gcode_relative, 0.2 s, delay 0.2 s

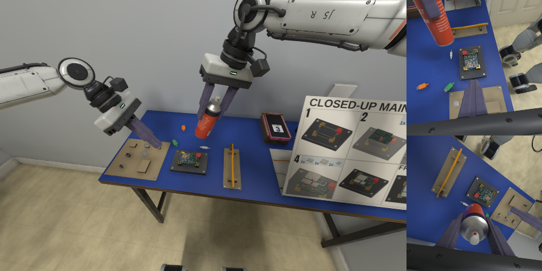R 513 -4 979, 3 29 -96, -28 92 28, 51. L 461 169 899, -5 -53 -85, -100 9 0, 0. Base. Head 2 45. Camera 152 3 1252, 71 3 -71, 4 -100 0

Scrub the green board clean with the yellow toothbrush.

T1 G91 G1 X14.6 Y-5.1 Z-1.8 A-3.6 B3.6 C-18.0 S41.4
T2 G91 G1 X0.0 Y0.0 Z0.0 A0.0 B0.0 C0.0 S1.4
